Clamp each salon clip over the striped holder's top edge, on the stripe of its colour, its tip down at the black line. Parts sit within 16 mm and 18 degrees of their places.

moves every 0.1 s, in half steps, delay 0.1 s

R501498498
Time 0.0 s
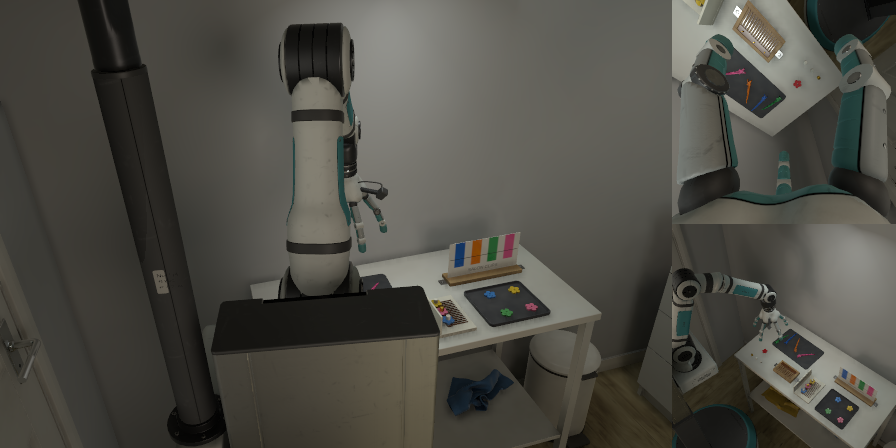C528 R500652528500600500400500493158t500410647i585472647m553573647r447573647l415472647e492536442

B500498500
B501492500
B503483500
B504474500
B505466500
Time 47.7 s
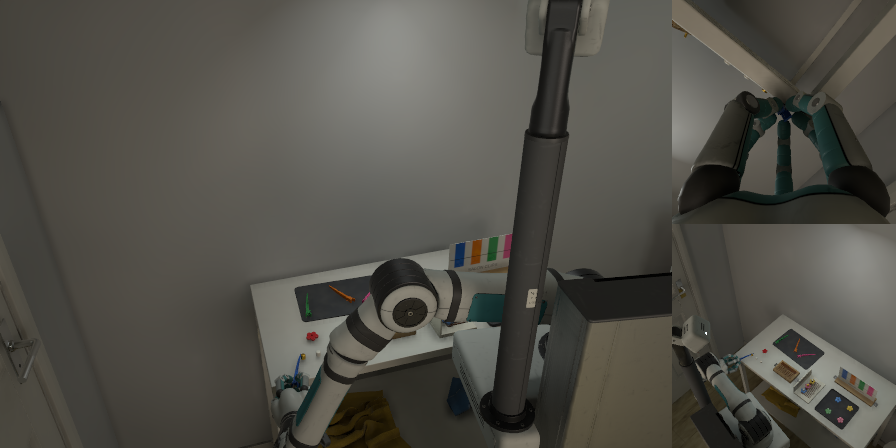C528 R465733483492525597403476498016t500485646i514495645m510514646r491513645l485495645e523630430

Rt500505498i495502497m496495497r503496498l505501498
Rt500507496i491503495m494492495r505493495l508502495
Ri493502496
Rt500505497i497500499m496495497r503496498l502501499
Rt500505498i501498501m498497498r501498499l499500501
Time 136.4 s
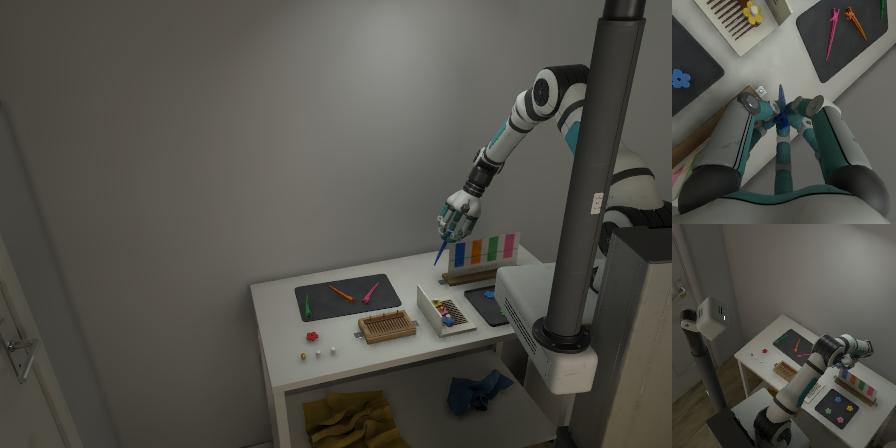C528 R575694591455589487470499596004t500487644i511499643m506506643r494506643l487495645e617571524

R513494503
R514494502
R513494500
R508496499
hold
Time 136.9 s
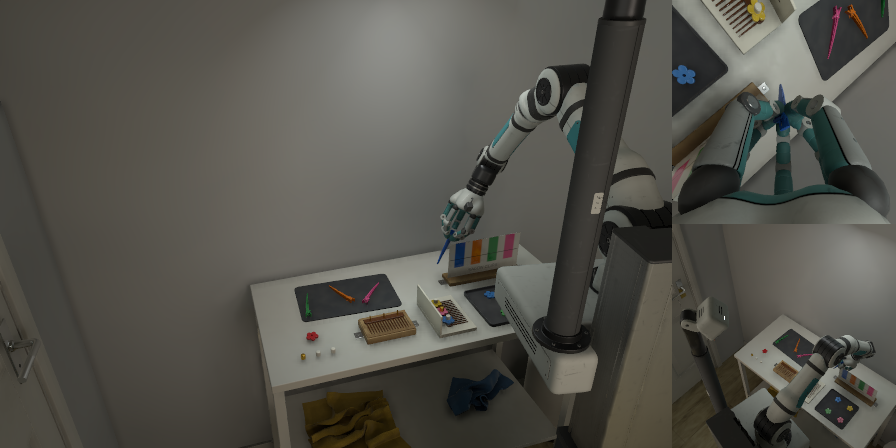C528 R578693592455589487470499596004t500487644i511498643m506506643r494506643l487495645e619571524

hold
R503498500502498501500
R506498500
R506498500502500501500
R504500498i500498500l503502499
Ri500497500l504503498
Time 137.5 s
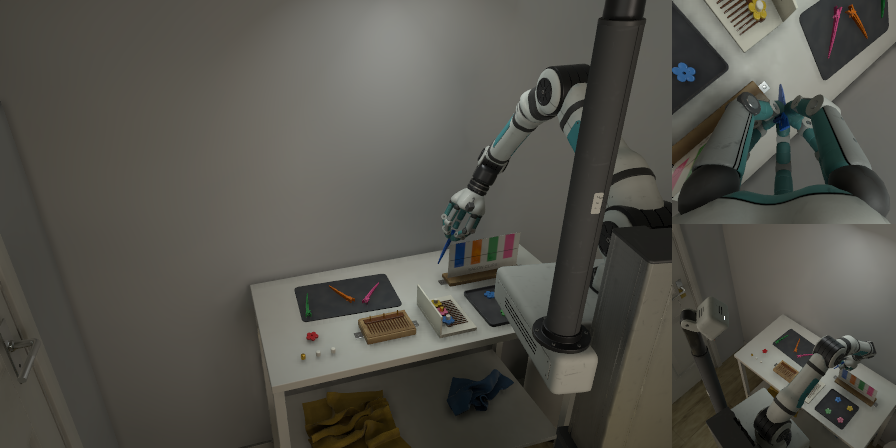C528 R579694592455588488470498595004t500487644i511497643m506506643r494506643l487495645e619571524

Ri499496500l505504497
Ri498496500l506504496
Ri498497499l506503495
Ri498500499
R504498498
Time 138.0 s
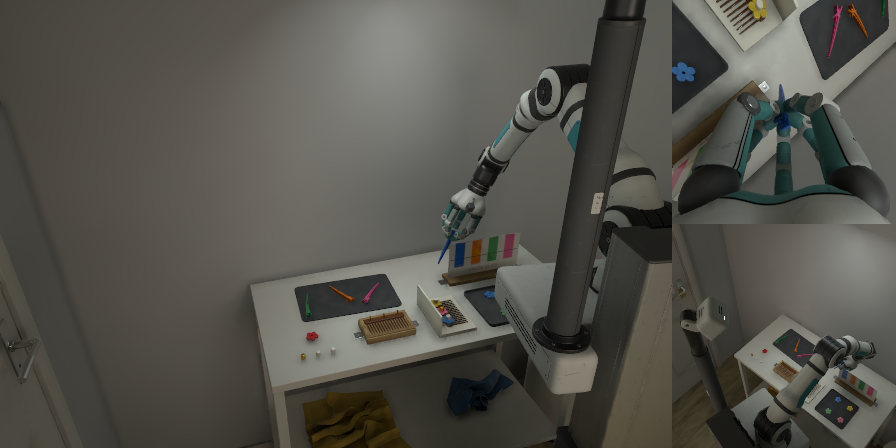C528 R579694592455588488470498595004t500487644i512494644m507506643r495506643l488497643e619571524

hold
R504498498
R504498498
R504498498
hold
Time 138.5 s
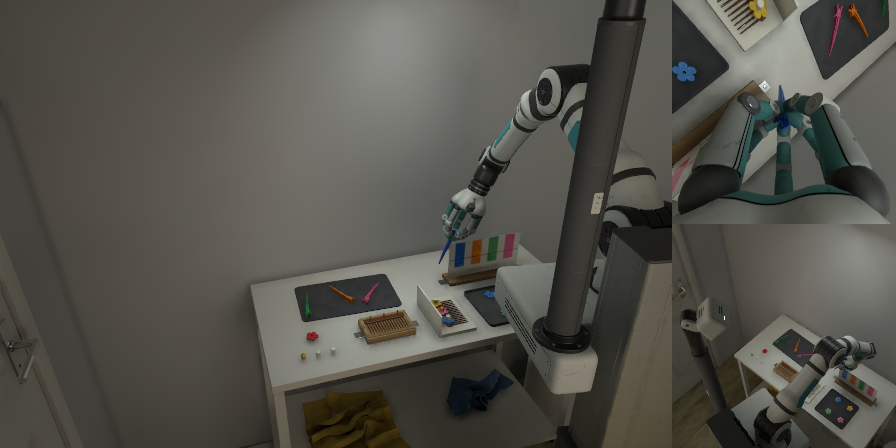C528 R579694592455588488470498595004t500487644i511494644m507506643r495506643l488498643e619571524

hold
R504498498
hold
R504500498
R504500498
